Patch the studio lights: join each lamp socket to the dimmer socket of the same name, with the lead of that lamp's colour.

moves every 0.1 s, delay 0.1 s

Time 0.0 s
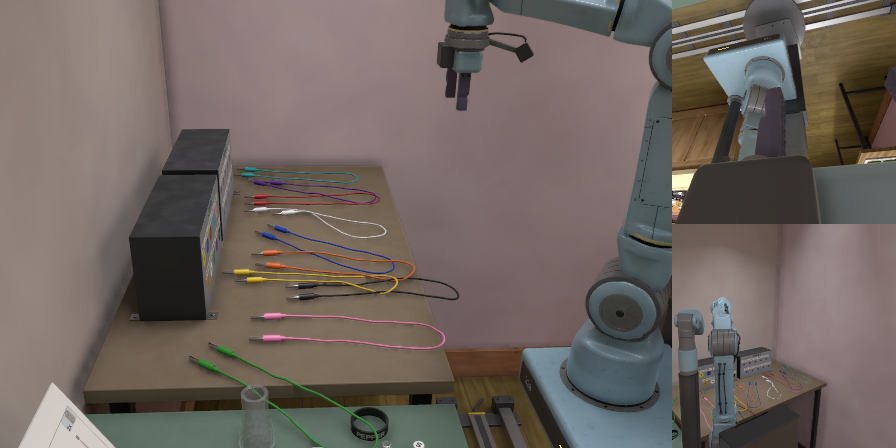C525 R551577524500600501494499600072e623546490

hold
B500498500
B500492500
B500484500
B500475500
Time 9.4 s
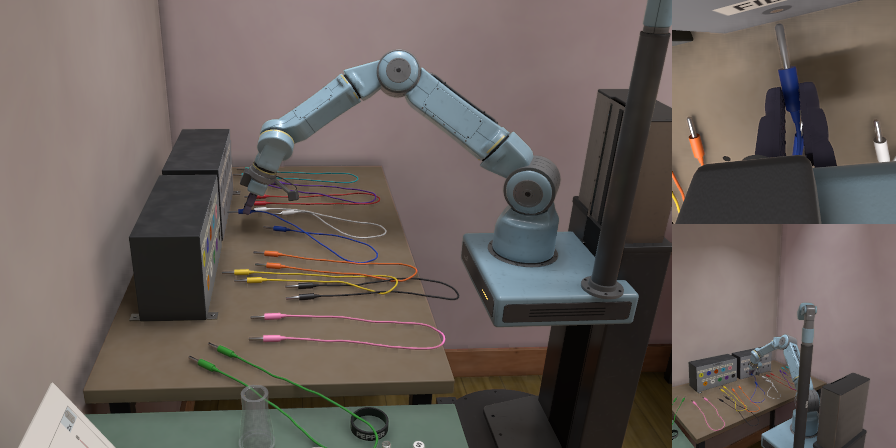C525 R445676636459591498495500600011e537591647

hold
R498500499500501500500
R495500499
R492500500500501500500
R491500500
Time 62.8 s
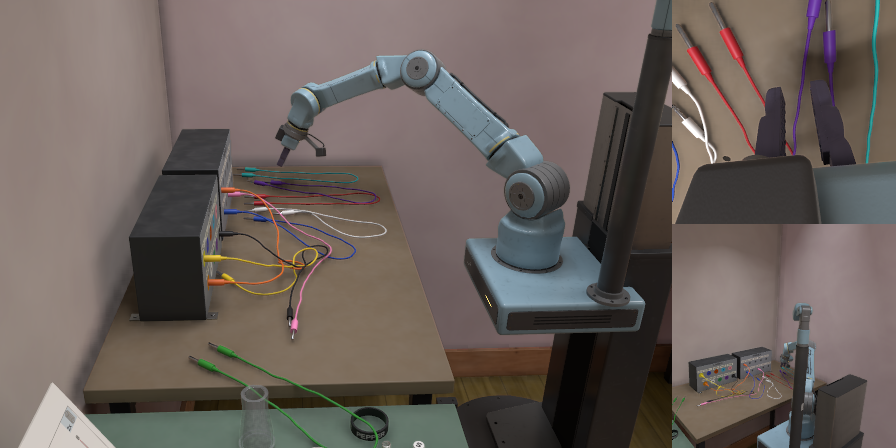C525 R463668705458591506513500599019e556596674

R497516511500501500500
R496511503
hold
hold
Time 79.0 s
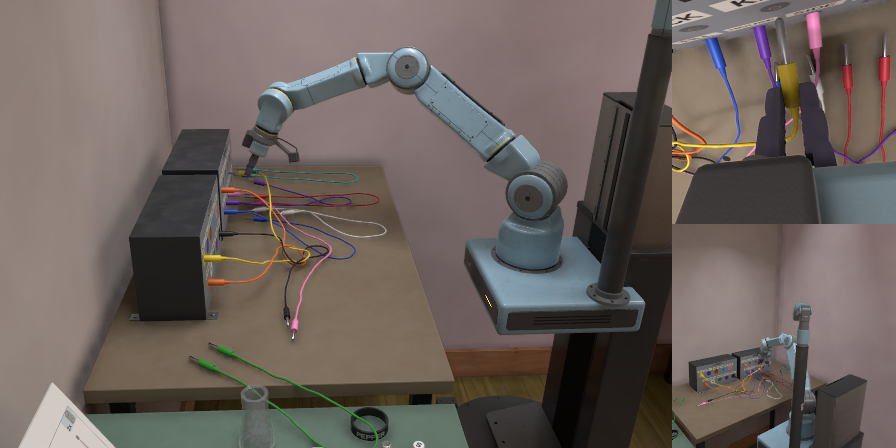C525 R444658658459591498495500600011e543590651

R493501499
R491501499501500500500
R488500499
R486500499
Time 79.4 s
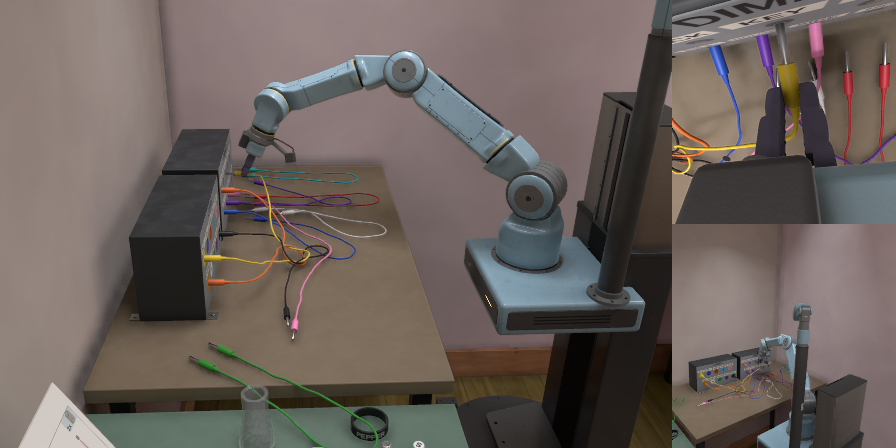C525 R441658657459591498494499600011e540593649

R484500499
R482500499
R483500499
R485500498500499502500
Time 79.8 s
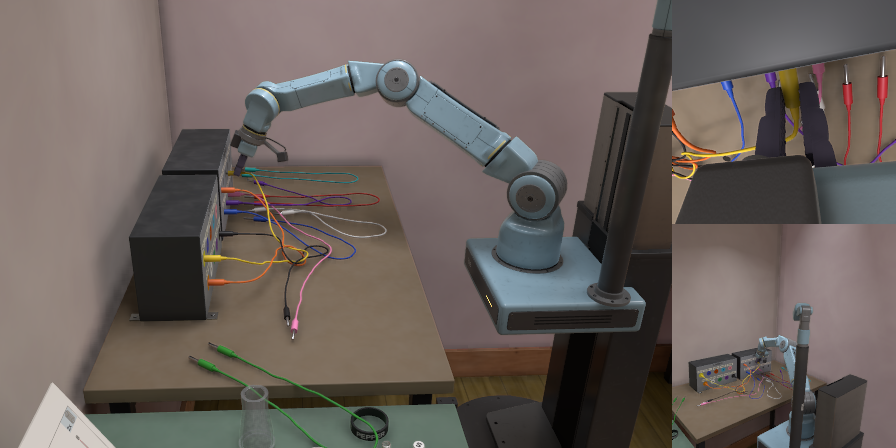C525 R436658657460592498495500600011e535599647

R488500499
hold
hold
hold
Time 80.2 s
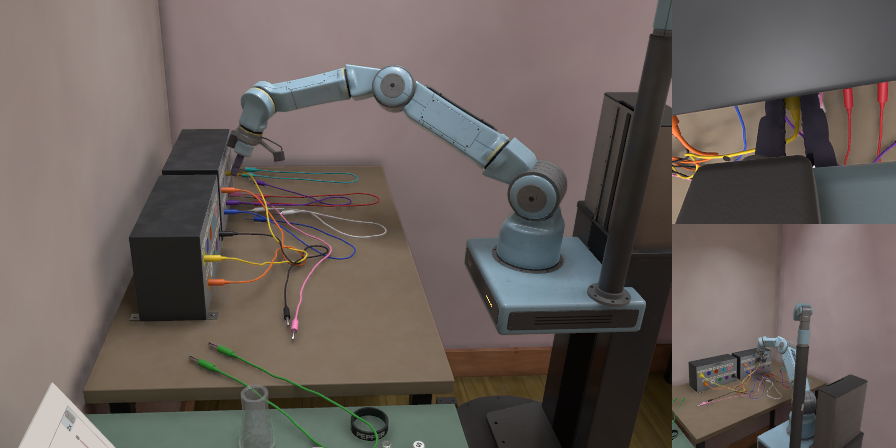C525 R435658657461592498495500600011e535600647

R495500499
R500500499500499503510
R500500499500499503508
hold
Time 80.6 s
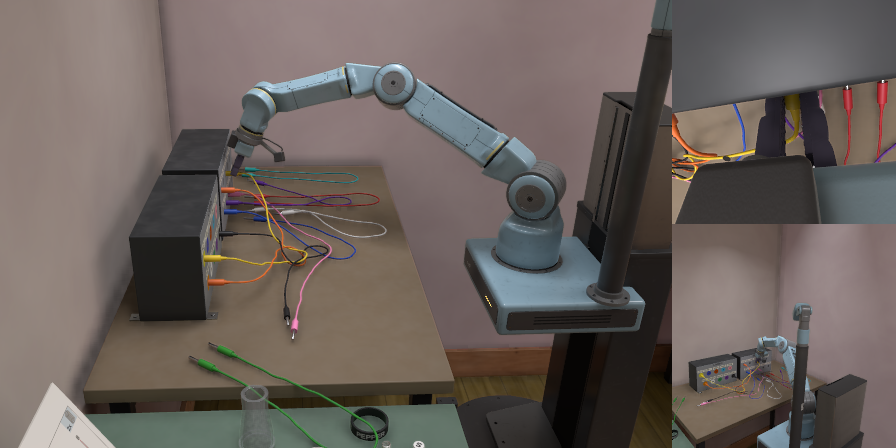C525 R435658657460592498494500600013e536598647

R500499501500500501500
hold
hold
R500500500
hold
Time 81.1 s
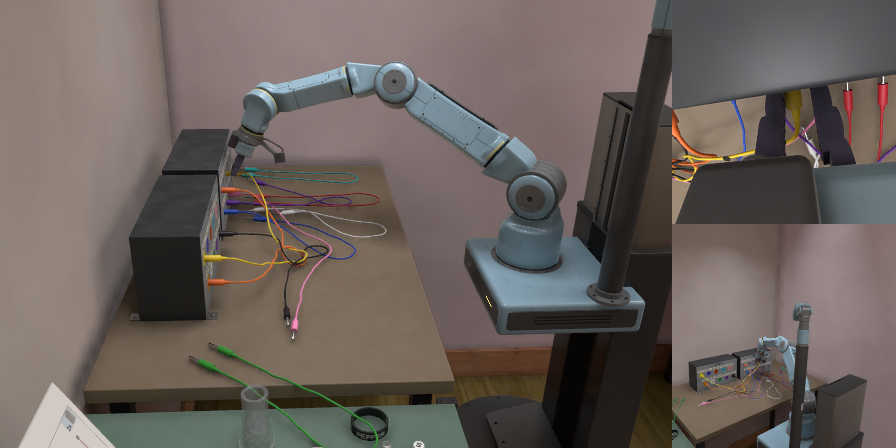C525 R435658657459591498494500600019e536598648

hold
R504491499
R510482498e511486503
R522478500500499500500
R533481504500497500500
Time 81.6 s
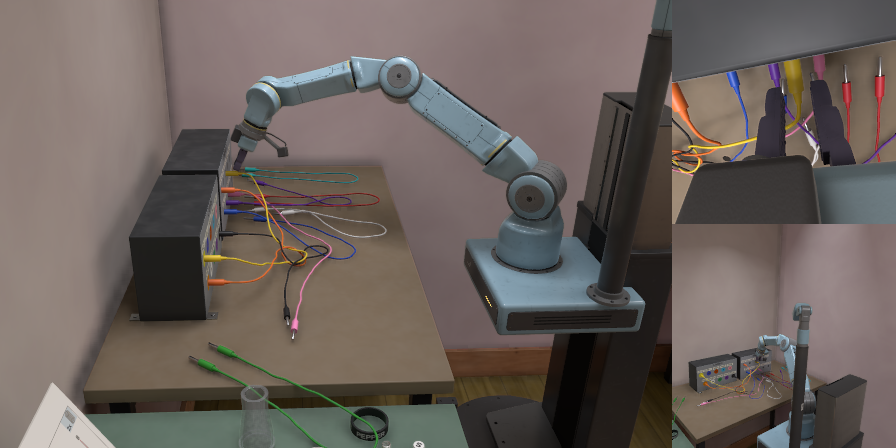C525 R439653656458591498494499600019e539595648

R543487507500496500500
R548495508500495500500
R550500508500494500500
R550500508499494500500
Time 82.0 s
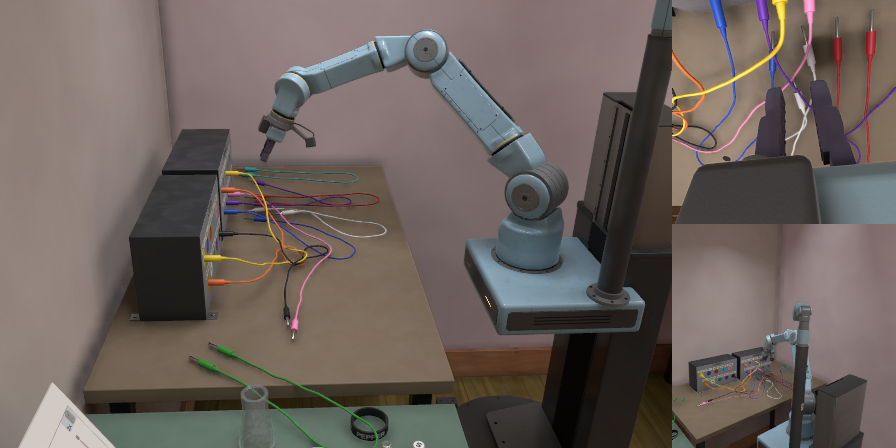C525 R460649660458591495486499599019e559577655

R550500508499494500500
R548502508500494500500
R542510506500495500500
R534519504500495500500e522496514
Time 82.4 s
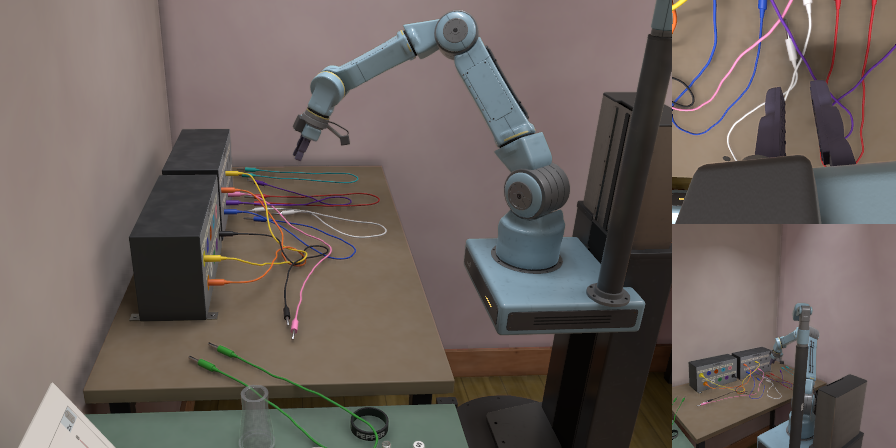C525 R481650662458590491478499598019e575569659

R512529501
R494536498
R484538495
R484536496
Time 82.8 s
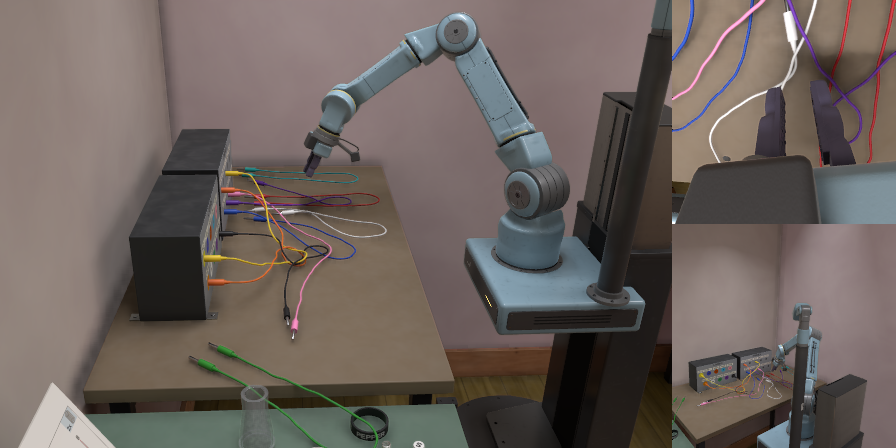C525 R482663662459590490475499597019e574572663

R487528497
R491520498
R496509499
hold
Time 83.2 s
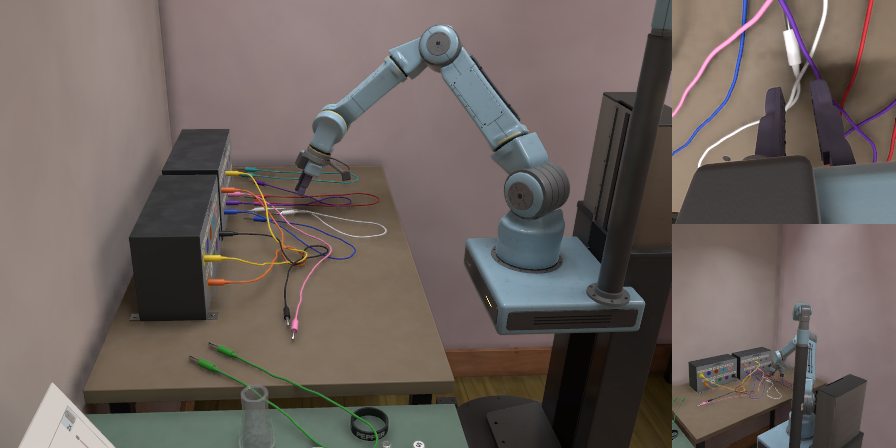C525 R477674661459591490475499597019e565579664

R500500500
R500500500
R499500499
R493501492
R488503485
R484511483
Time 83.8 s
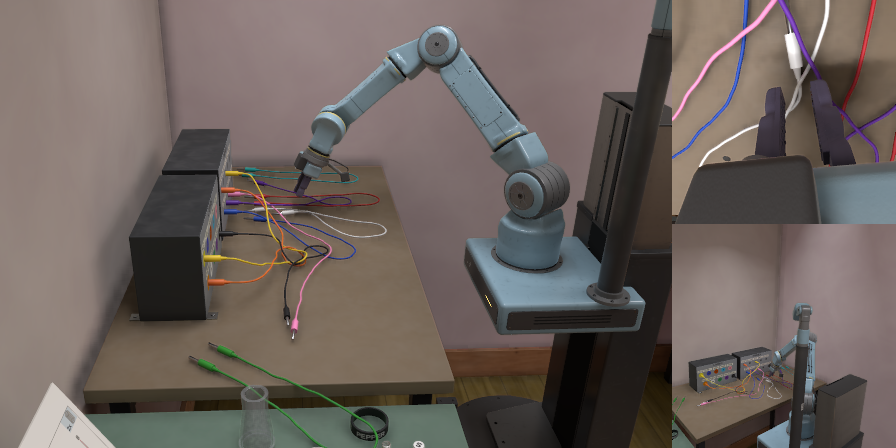C525 R476674660459590490475499597019e563580663

R484518486
R486522491
R489519496
R493512505
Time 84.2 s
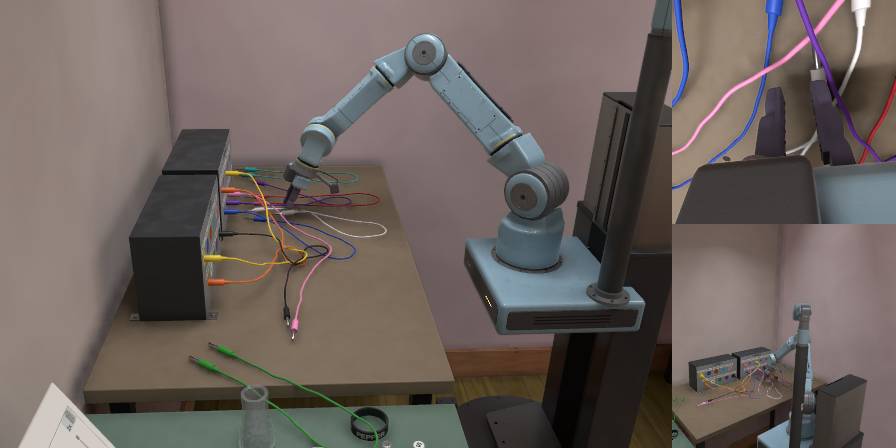C525 R469681654459591490475499597019e555584660

R495505512
R499505512
R503509508
R507509505
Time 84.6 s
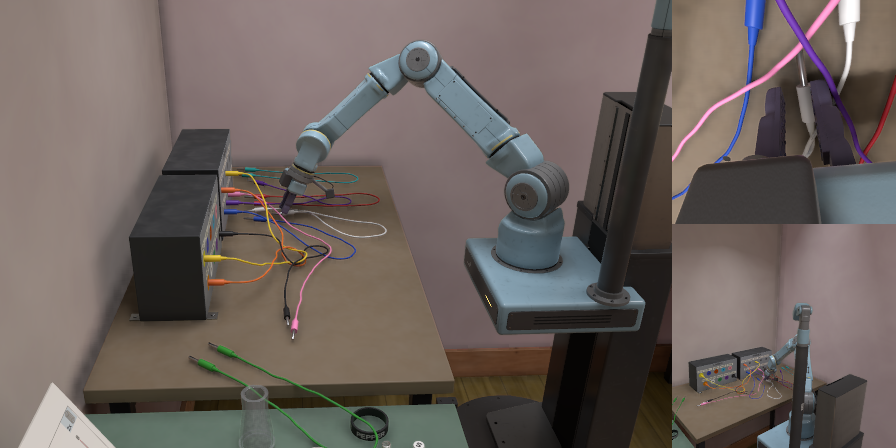C525 R467685657459591490475499597019e552588662

R510505504500500500480
R507501504
R502500505
hold
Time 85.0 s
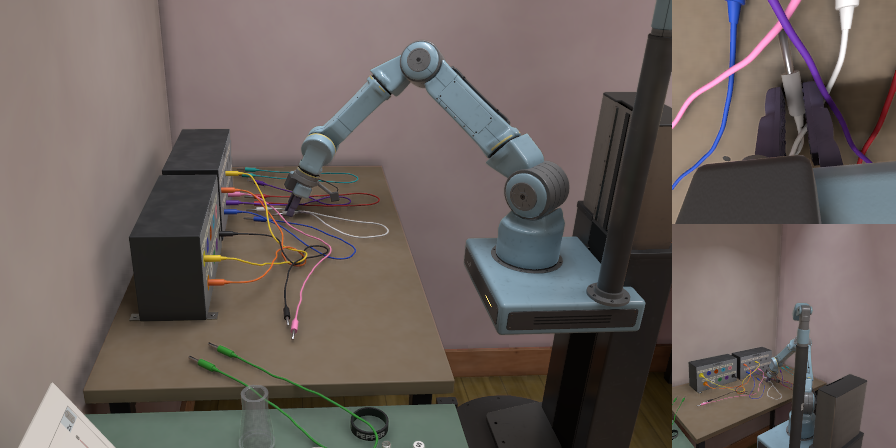C525 R470687659459590490475499597012e554588664

hold
R499500500
hold
hold
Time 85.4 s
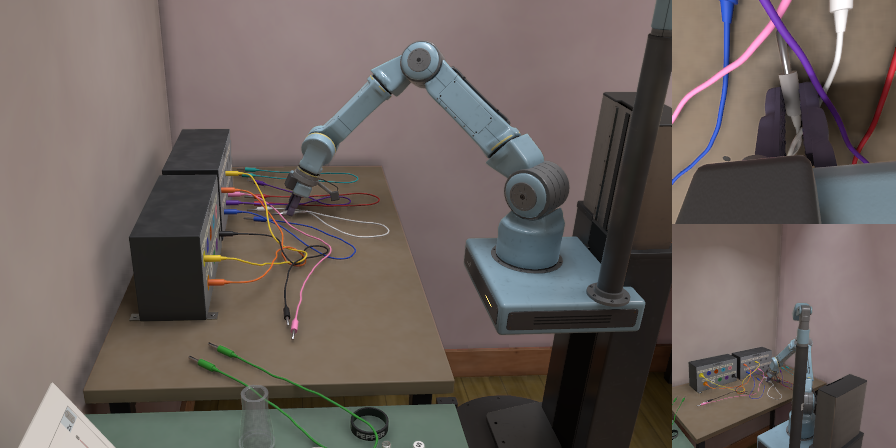C525 R470687660459591490475499597011e554589664

hold
R508499493
R517496487
R522488487
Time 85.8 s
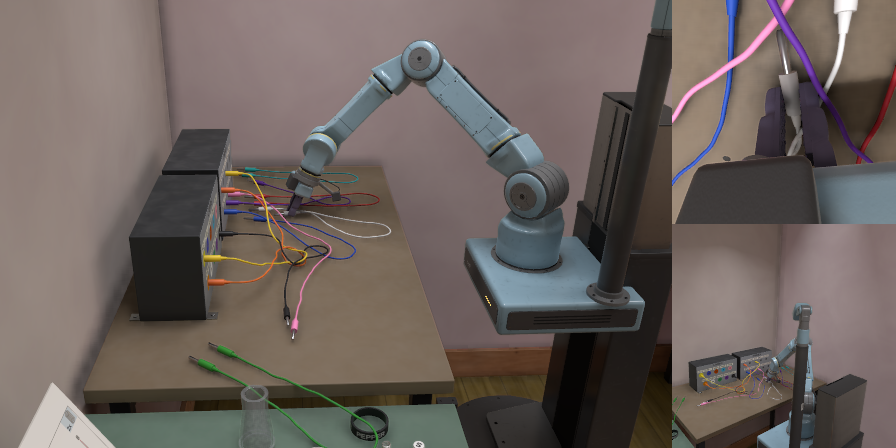C525 R473686657458590490475499597011e555586663

R523480492
R523467498
R523455503
R522451506
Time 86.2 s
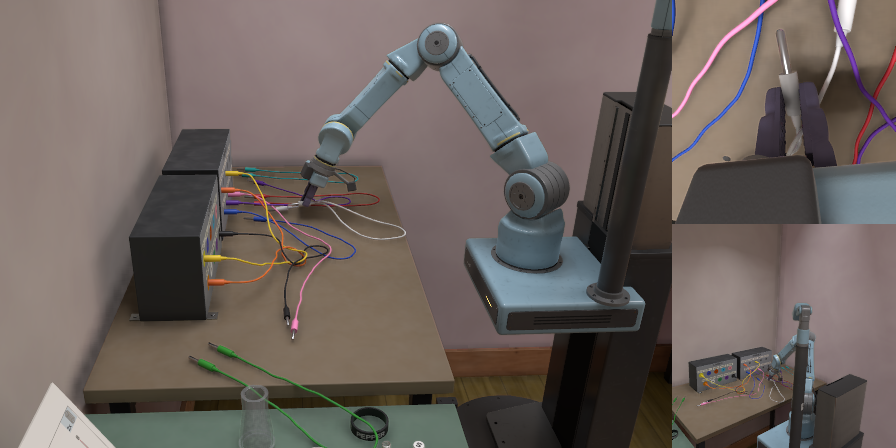C525 R482676655458590490476499597011e563578661

R521451505
R518453497
R513456487
R502471471500501499500e510485479
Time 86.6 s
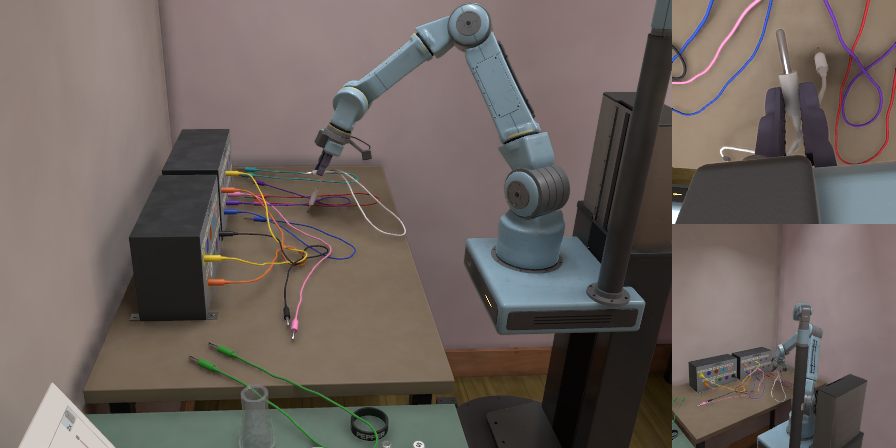C525 R491655655458590490476499597011e579566657

R490488457499503499500
R483498449499504500500
R483499449500503500500
R483499448501503500500
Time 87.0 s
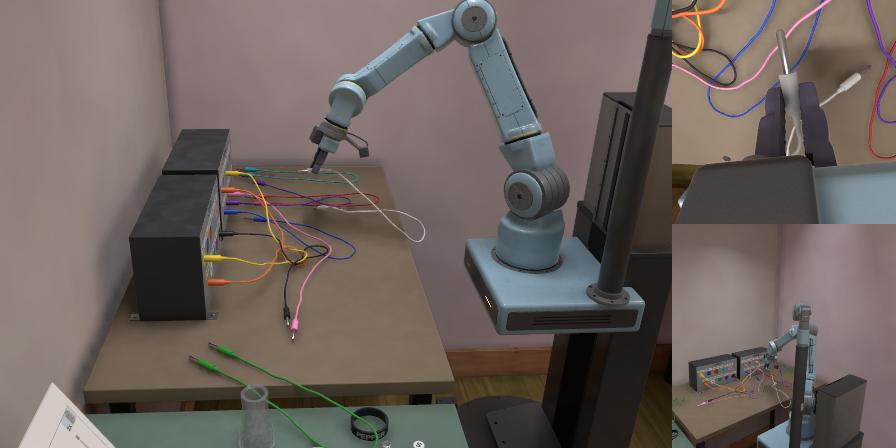C525 R485649634459591492480500598011e576560643

R482500448501503500500
R483500449500503500500
R483500450500503500500
R483500450500503500500
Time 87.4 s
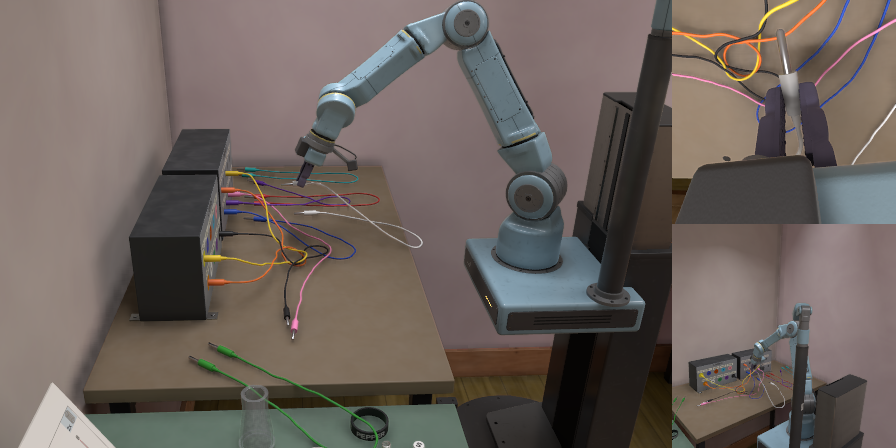C525 R477649611458591494485500599011e567561629

R483500449500503500500
R482500449500503500500
R483500449500503500500
R483500449500503501500
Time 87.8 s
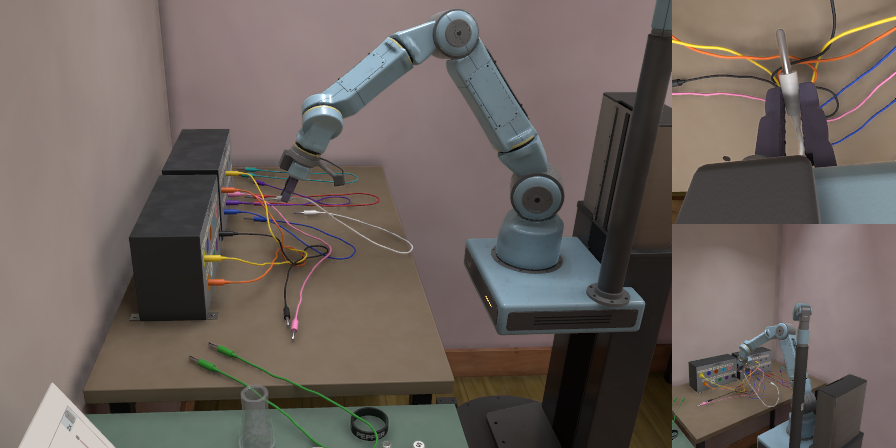C525 R471649592459591496489500599011e561563618

R483500449500503501500e481513472
R482502450500503500500
R481507455500503500500
R481517468500502500500
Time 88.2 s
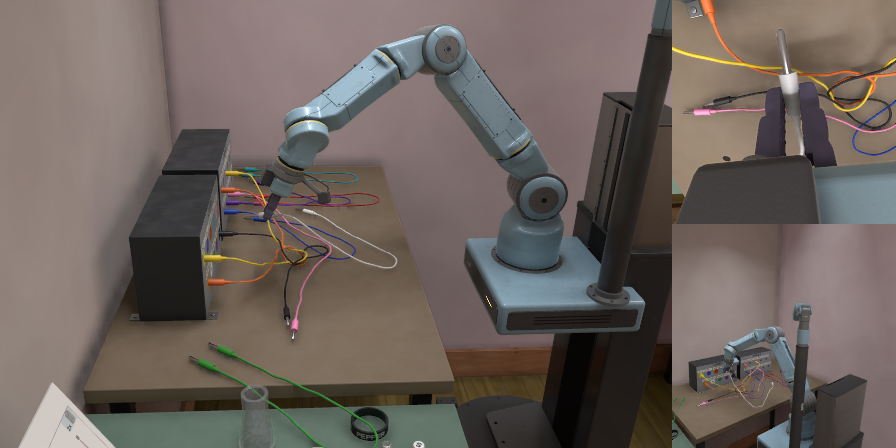C525 R463650570458591497493500600011e552569606

R482527482
R483532494
R485532498
R485532499
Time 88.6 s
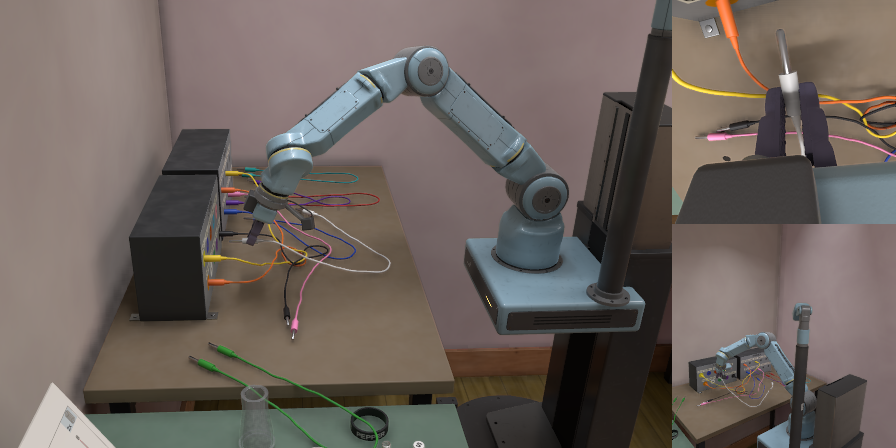C525 R455661563458591498494500600011e543578598

R485531499
R488527499
R491521500
R495511500
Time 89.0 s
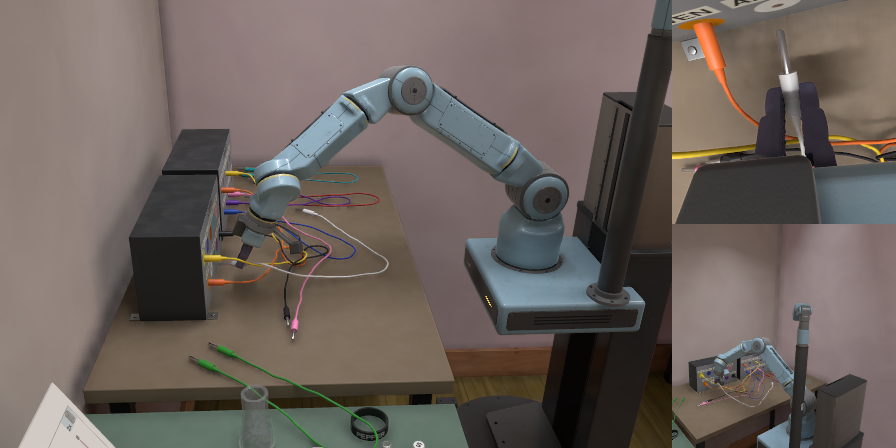C525 R449675563458591498494500600011e534589595

R498504500
hold
hold
hold
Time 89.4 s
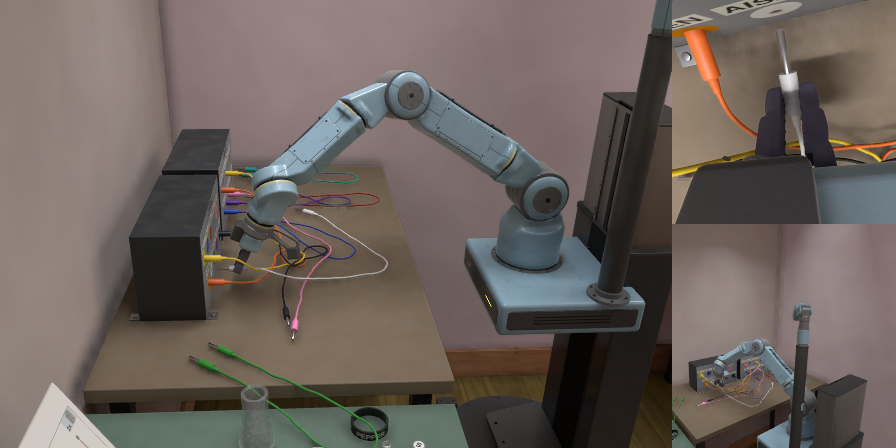C525 R448676563458591498494500600011e534590595

R496499500500501500500
R492499499
R491500499
R491500499
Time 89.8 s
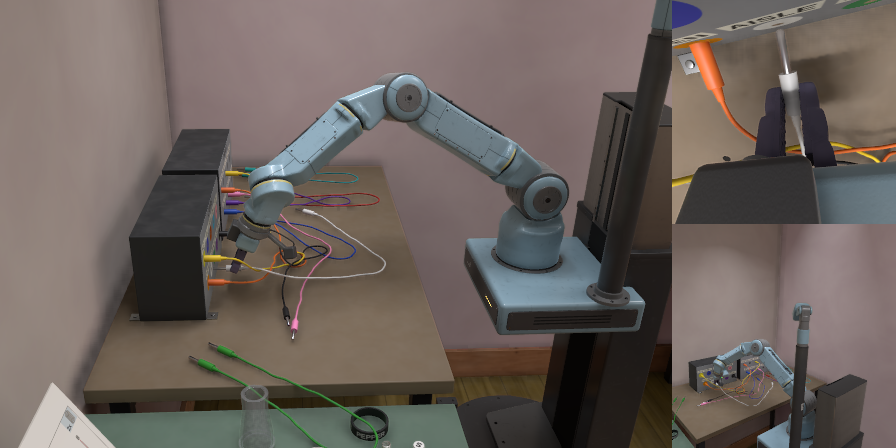C525 R446676563458591498495500600011e533592595

R489500499
R485500499
R484500499
R483500499
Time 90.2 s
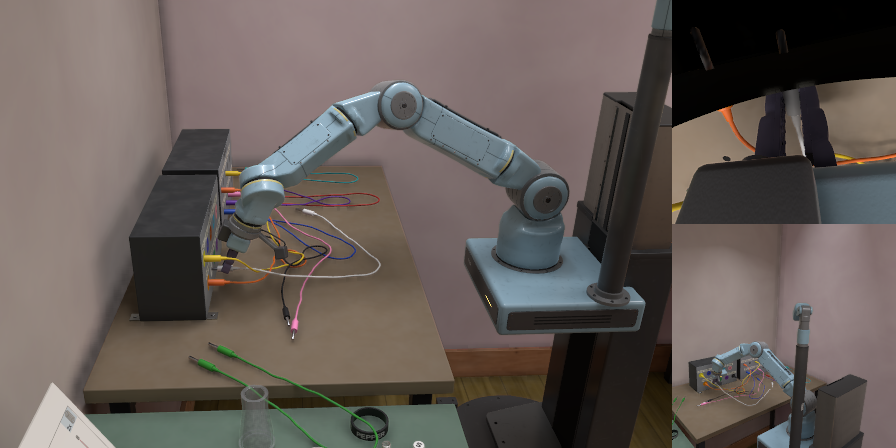C525 R441676562459591499496500600011e530595594

R483500499
R483500499
hold
R488500499499499503500
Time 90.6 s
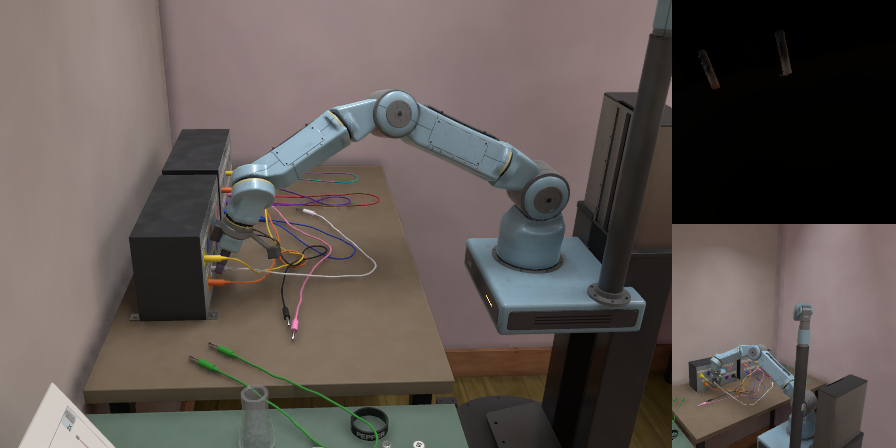C525 R439676562461592499496499600011e528600594

hold
hold
R495500500
R500500500500499503510
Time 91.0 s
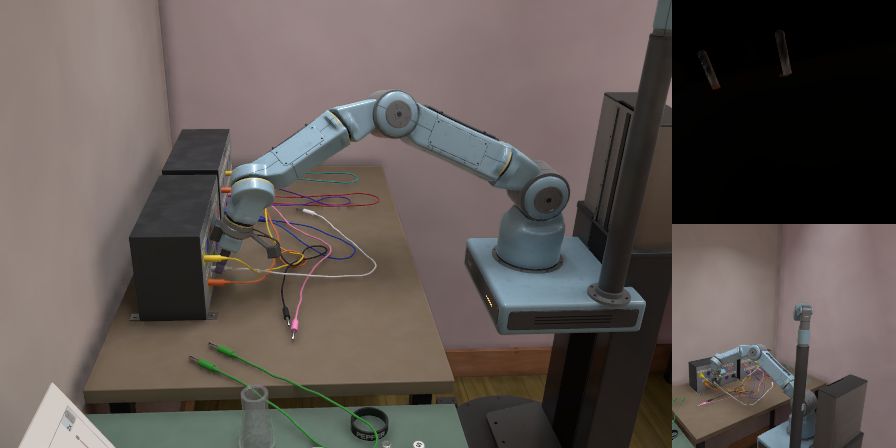C525 R439676562461592498496500600011e528600594

R501500500500499502508
R500500500
R499499500500500501500
hold
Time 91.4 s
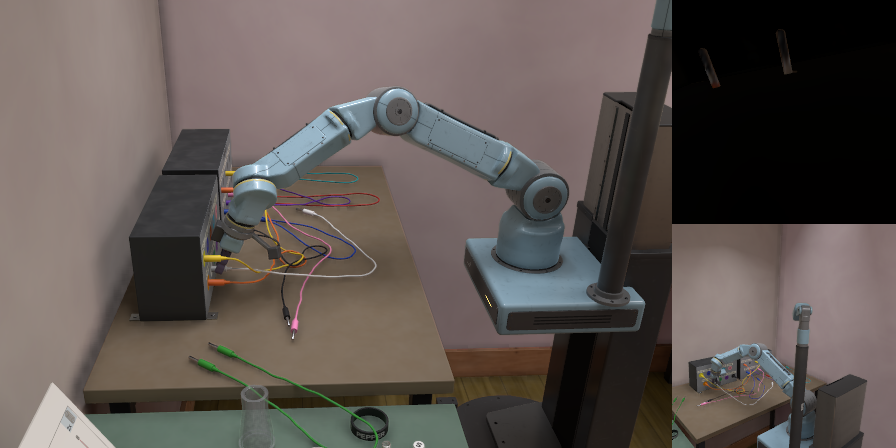C525 R439676562459591498495500600019e529598594

hold
hold
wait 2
R505490499
R510479498
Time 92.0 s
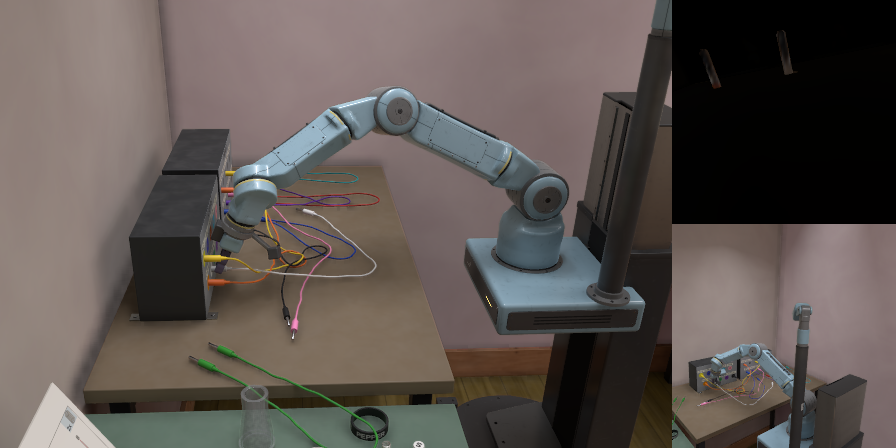C525 R439676562459591498495500600019e529598594

R516466499
R519458501e520469509
R522453504
R522455509
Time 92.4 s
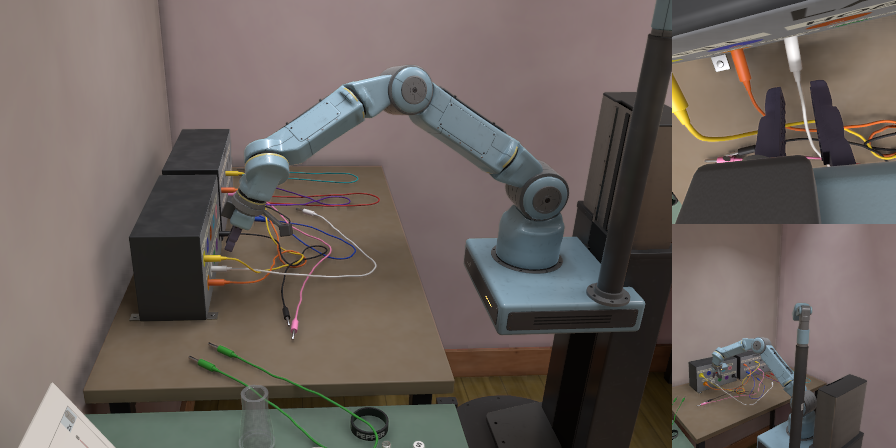C525 R446660562458591498495500600019e535588596

R519471524500501500500
R515488543500503500500
R512497553500503500500
R512499553500503500500
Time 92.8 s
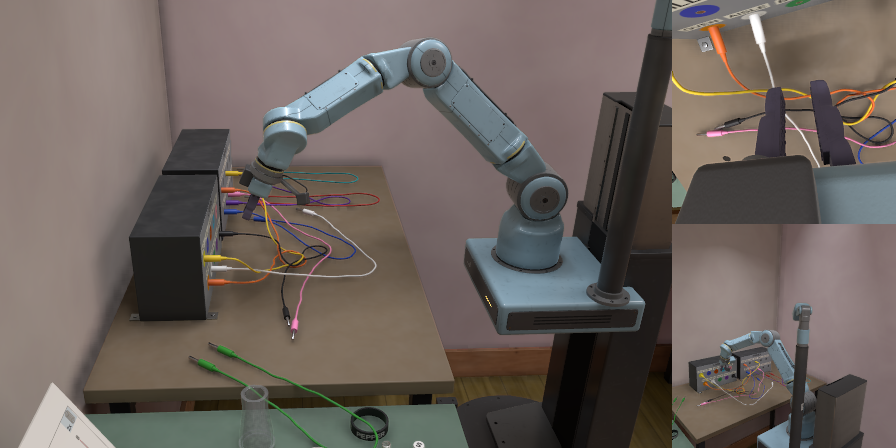C525 R454649575458591499498500600019e545575603

R511500552500503500500
R511500553500503500500
R511500553500503500500
R511500552500503500500e512494529
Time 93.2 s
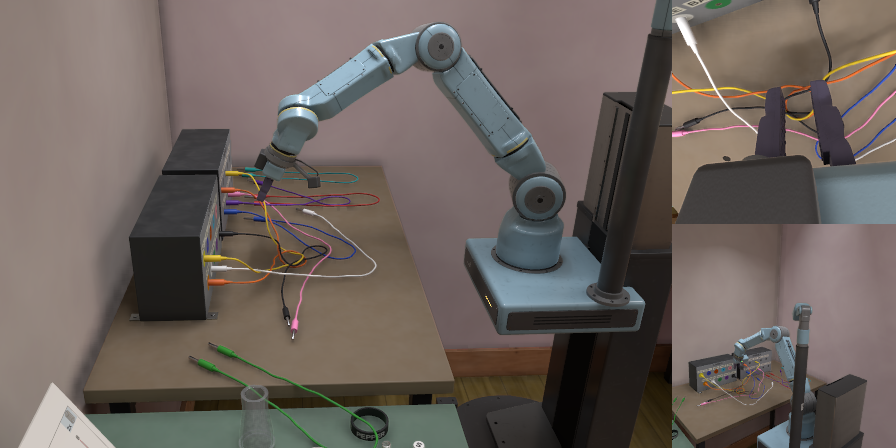C525 R460649601457590501503500600019e553568618

R511500552500503500500
R511500553500503500500
R511500552500503500500
R511501553500503500500
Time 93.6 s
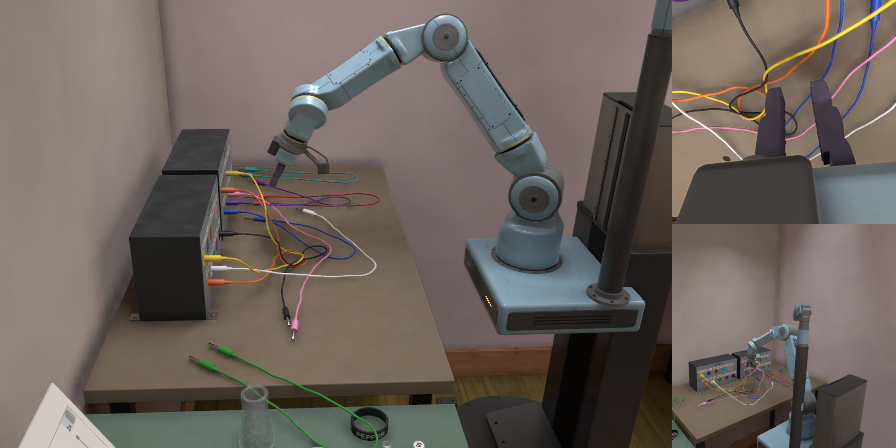C525 R464649621457590503507500600019e558566627

R510503553500503500500
R507507549500503500500
R498520536
R489532521500501500500
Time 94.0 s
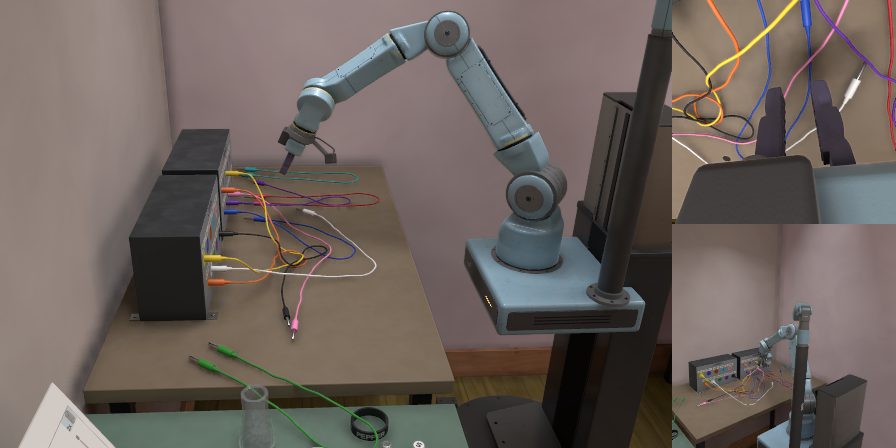C525 R468653644457590505511500599019e561568639

R484539510
R483537504
R486530502
R490522500
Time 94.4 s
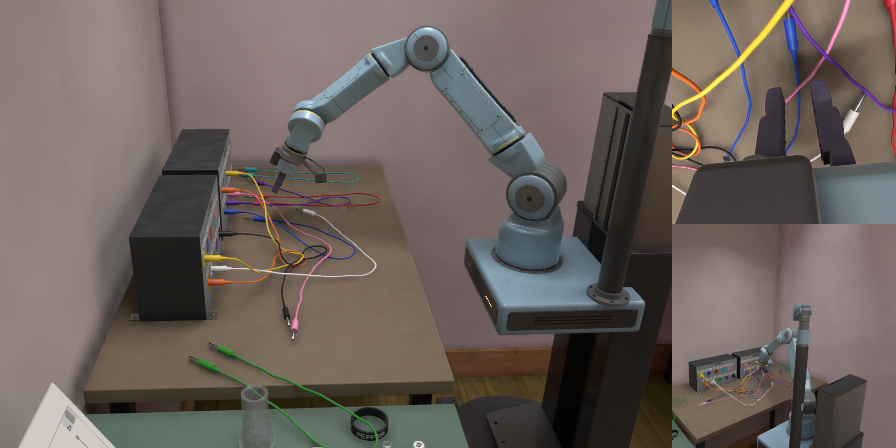C525 R461667647458591505511500599019e553575642

R495511500
hold
hold
hold
R493507498500501500500
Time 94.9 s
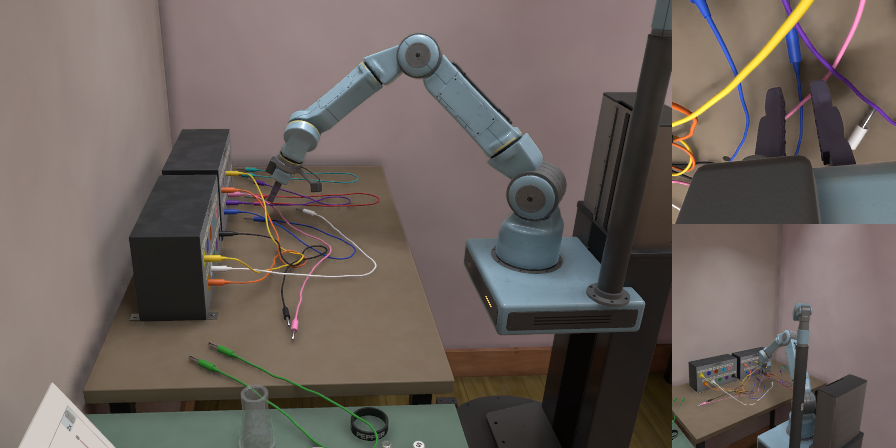C525 R459672647458590505512500599019e548579642

R486515497
R484522498
R488523500
R493521503501501500500
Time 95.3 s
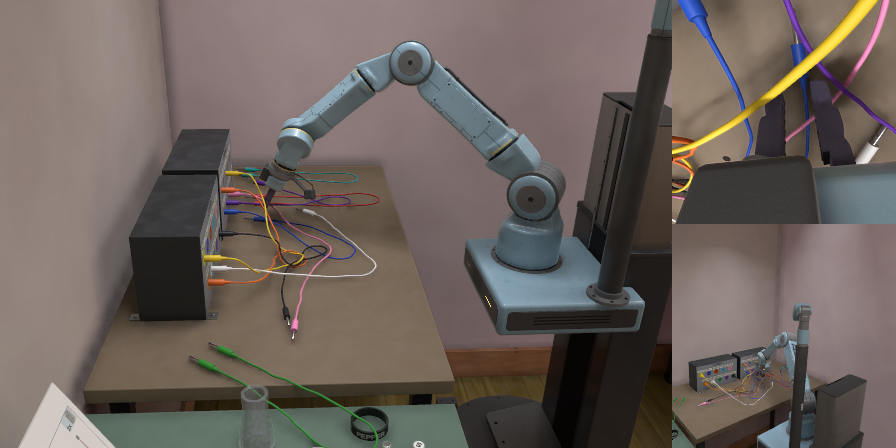C525 R455677647458590505512500599019e544584641

R496517505
R498515504500500500500
R500514503500500500480
R501508503
